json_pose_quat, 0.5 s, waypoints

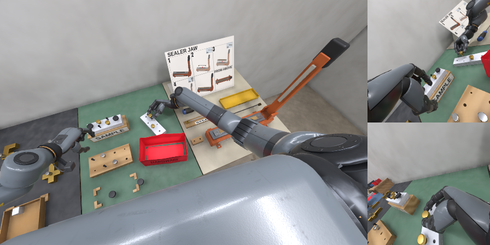R 564 34 69, -41 81 -43, 91 35 -21, 6, tips 17 30 123, 25 61 125, 6 45 64, -14 43 56. L 436 299 174, 19 -6 -98, -93 30 -20, 24, tips 17 -19 124, 26 -74 125, 6 -44 75, -13 -40 66. Base. Camera 114 -19 717, 48 -14 -87, -28 -96 0
{"right": {"position": [0.564, 0.034, 0.069], "rotation": [0.486, -0.521, -0.664, -0.225], "gripper": 0.006, "thumb": [0.017, 0.030, 0.123], "index": [0.025, 0.061, 0.125], "middle": [0.006, 0.045, 0.064], "ring": [-0.014, 0.043, 0.056]}, "left": {"position": [0.436, 0.299, 0.174], "rotation": [0.061, -0.586, 0.804, -0.082], "gripper": 0.024, "thumb": [0.017, -0.019, 0.124], "index": [0.026, -0.074, 0.125], "middle": [0.006, -0.044, 0.075], "ring": [-0.013, -0.040, 0.066]}, "base": [0.000, 0.000, 0.000]}

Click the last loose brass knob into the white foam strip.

{"right": {"position": [0.560, 0.033, 0.064], "gripper": 0.000, "thumb": [0.020, 0.042, 0.120], "index": [0.024, 0.050, 0.121], "ring": [-0.013, 0.043, 0.056]}, "left": {"ring": [-0.013, -0.040, 0.067]}, "base": [0.000, 0.000, 0.001]}
